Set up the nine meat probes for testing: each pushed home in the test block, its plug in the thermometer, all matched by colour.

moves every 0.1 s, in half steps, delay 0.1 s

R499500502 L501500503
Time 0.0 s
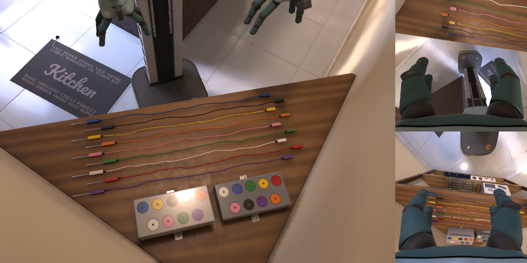C565 R457665399500600500594500534112t519434631i519566631m481566631r481434631e390595434 L559644395500600500406500466112t519566631i519434631m481434631r481566631e580603468

B503500499
B511500495
B523499491
R502500496 L500502496 B534498486
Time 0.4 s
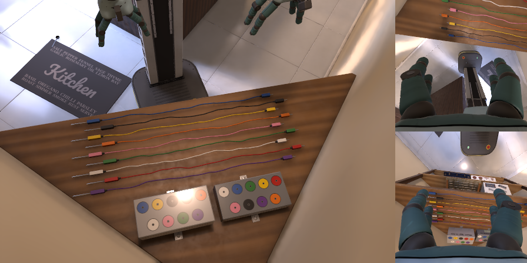C565 R457665398500600500594500533112t519434631i519566631m481566631r481434631e391595433 L559643393500600499406500467112t519566631i519434631m481434631r481566631e580603466

B542498483
B548498480
B552498479
B553497479
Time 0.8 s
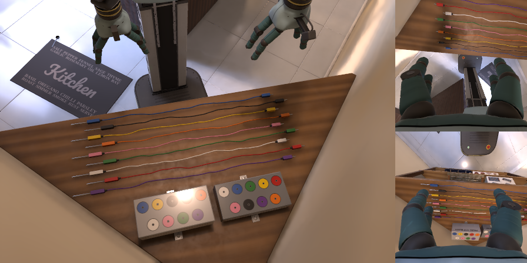C565 R457665381500600500596500529112t519434631i519566631m481566631r481434631e393595422 L559644371500600500404500471112t519566631i519434631m481434631r481566631e583603446

B550497480
B545498481
B538499484
B528499488
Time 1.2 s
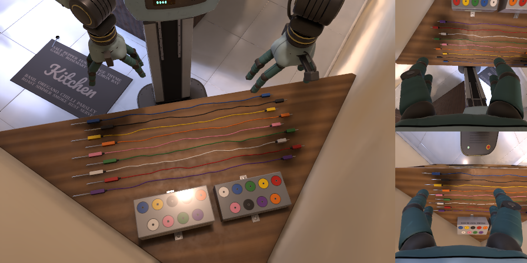C565 R456665363500600500597500523112t519434631i519566631m481566631r481434631e394595407 L557644347500600500403500477112t519566631i519434631m481434631r481566631e586603420

B516499494
hold
hold
hold
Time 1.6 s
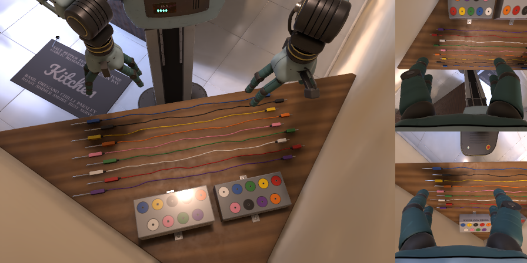C565 R456665358500600500598500522112t519434631i519566631m481566631r481434631e394595402 L556644340500600500402500478112t519566631i519434631m481434631r481566631e586602411

L502500501
hold
hold
hold
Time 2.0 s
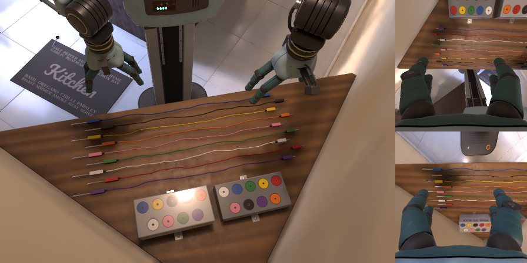C565 R456665358500600500598500522112t519434631i519566631m481566631r481434631e394595402 L557644341500600500402500478112t519566631i519434631m481434631r481566631e586603410

hold
hold
hold
hold
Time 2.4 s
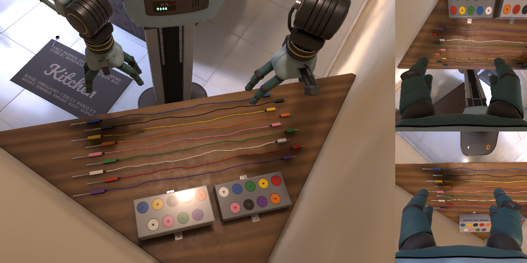C565 R456665358500600500598500522112t519434631i519566631m481566631r481434631e394595402 L557644341500600500402500478112t519566631i519434631m481434631r481566631e586603410

hold
hold
R493498501
R482494496498502499500
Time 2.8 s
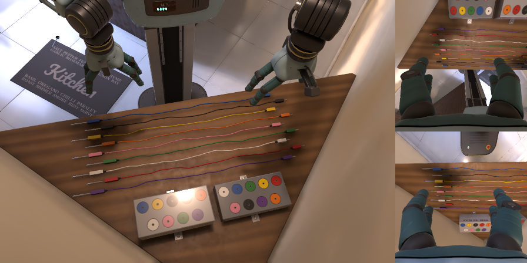C565 R456665358500600500598500522112t519434631i519566631m481566631r481434631e394595402 L557644341500600500402500478112t519566631i519434631m481434631r481566631e586603410

R465492485497506496500
R447490476494508495500e468518524
R429492471495508493500e459526533
R414496470494508490500e450536538
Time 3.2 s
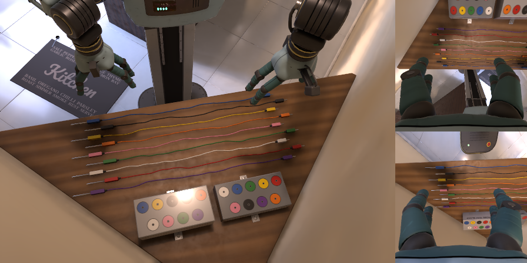C565 R449664355502600498598498519112t519434631i519566631m481566631r481434631e390597404 L557644341500600500402500478112t519566631i519434631m481434631r481566631e586603410

R404502472495508488500e443550538
R398514476497508487500e438564538
R400528481498504486500
R408548487502498483500e440594526
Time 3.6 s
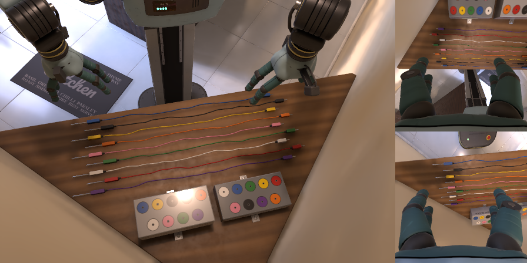C565 R434665350510599496599490514112t519434631i519566631m481566631r481434631e381605411 L557644341500600500402500478112t519566631i519434631m481434631r481566631e586603410

R424566491504488482500e446606513
R448586496509478482500e455616496
R478600500510468485500e468624475
R508608502512456486500e482622455
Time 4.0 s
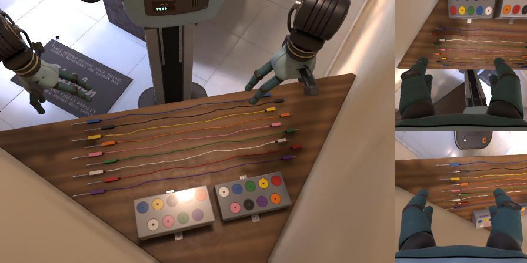C565 R421676348522597500595478521112t519434631i519566631m481566631r481434631e371623415 L556644341500600500402500478112t519566631i519434631m481434631r481566631e586603410

R539610502510444489500e497618434
R564608503509432496500e517608417 Le496502498
R579600504507424504500e531592402
R586586503503416513500e548562390
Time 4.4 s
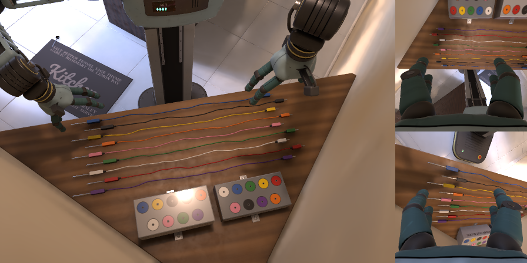C565 R427695348527595515582470549112t519434631i519566631m481566631r481434631e369643406 L556644341500600500402500478112t519566631i519434631m481434631r481566631e586603410

R582574501501412521500e562534386
R569560496496410530500e572514388
R549544491495412538500e577490395
R527530482491416545500e578470407
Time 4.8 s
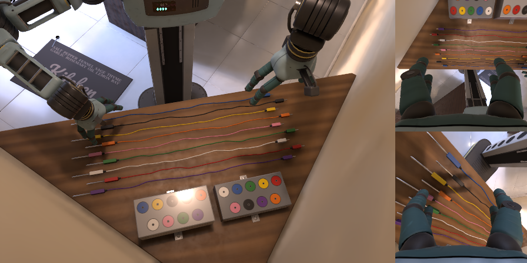C565 R440708348504597524550477584112t519434631i519566631m481566631r481434631e378651387 L557644341500600500402500478112t519566631i519434631m481434631r481566631e586602410

R505514471488422550500e577450418
R486500462486428555500e576438433 Le499502497
R471484454487438558500e572430446
R462472450487448558500e568432458
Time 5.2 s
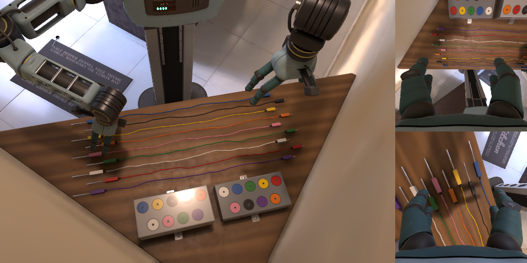C565 R440710342467594512511492599112t519434631i519566631m481566631r481434631e391644373 L557644341500600500402500478112t519566631i519434631m481434631r481566631e586602411

R458462450487458554500e559432471
R457456452487466547500e549436482
R462456459488474541500e542448487
R469462469490482533500e533460492
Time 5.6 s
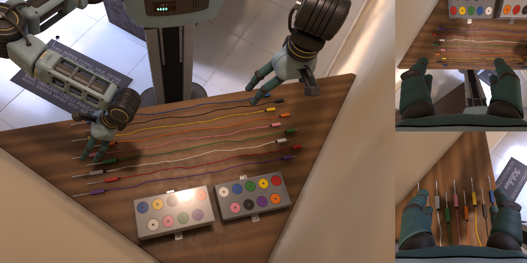C565 R432704333439579493488499599112t519434631i519566631m481566631r481434631e401633367 L557644341500600500402500478112t519566631i519434631m481434631r481566631e586603411

R477472479495488524500e525472495
R486482488497494514500
hold
hold
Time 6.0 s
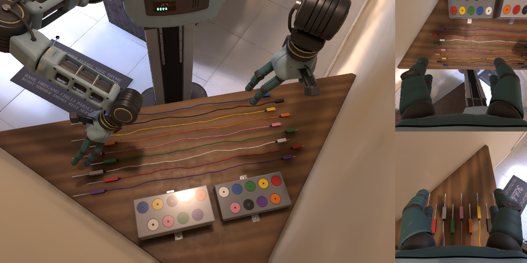C565 R428699329430570486481499598112t519434631i519566631m481566631r481434631e405627366 L557644341500600500402500478112t519566631i519434631m481434631r481566631e586602411

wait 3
R500498504
hold
R500498504
hold
hold
R501502503t500511500i500490500m500490500r500510500 L507510508495488493500t500489500i500511500m500511500r500489500
R501504503t500512500i500488500m500488500r500512500 L515520514490478484500t500488500i500512500m500512500r500488500
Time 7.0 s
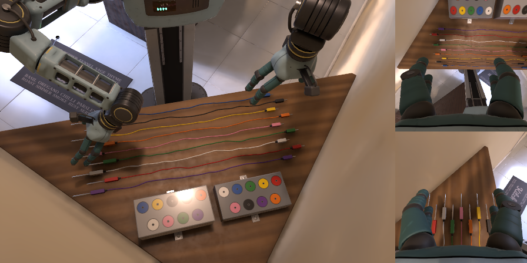C565 R428699329429569486481500598112t519434631i519566631m481566631r481434631e405626366 L557644341500600500402500478112t519566631i519434631m481434631r481566631e586602411

R501506503t500511500i500489500m500489500r500511500 L522528518485468477500t500489500i500511500m500511500r500489500
R500506504t500511499i500490499m500490499r500510499 L523532521484466474500t500489500i500511500m500511500r500489500
R500508504t500511500i500489500m500489500r500511500 L523532521482464473500t500489500i500511500m500511500r500489500
R499508502t500511500i500489500m500489500r500511500 L523534521482464473500t500489500i500511500m500511500r500489500
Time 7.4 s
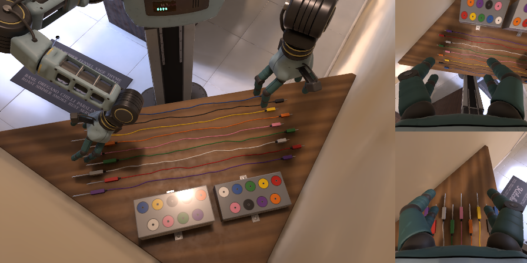C565 R428700329429569486481500598088t519448631i519553631m481553631r481447631e406627366 L560648343512599494407508463088t519552631i519447631m481447631r481553631e588601414

R499508502t500512500i500488500m500488500r500512500 L523534521482464473500t500489500i500511500m500511500r500489500
R499508502t500512500i500489500m500489500r500511500 L523534521484464474500t500489500i500511500m500511500r500489500
R501508503t500512500i500489500m500489500r500511500 L523534521484464474500t500489500i500511500m500511500r500489500e500502500
R501508503t500512500i500488500m500488500r500512500 L521532520484464474500t500488500i500511500m500511500r500489500e496502494
